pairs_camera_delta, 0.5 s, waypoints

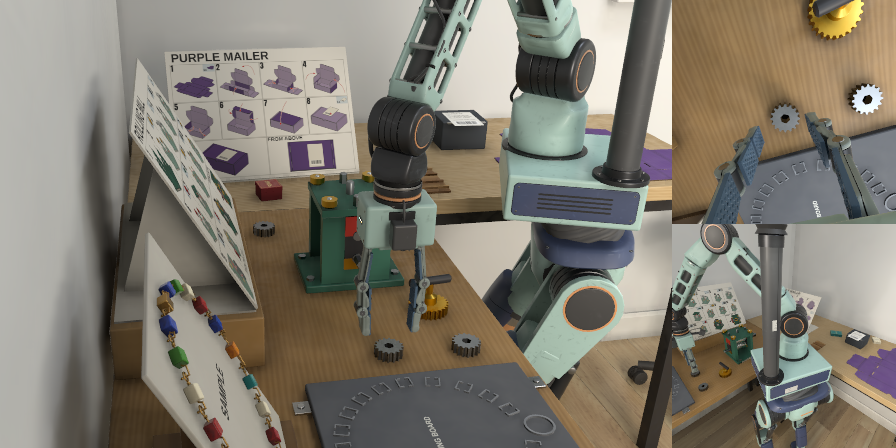R 76 131 1108, -3 91 40, 98 -5 17, 57. Base. Camera 633, 3 -91 -41

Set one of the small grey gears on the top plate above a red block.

position x=+1 y=+37 z=+19 rotation rx=-0.1 ry=-0.5 rz=-0.1
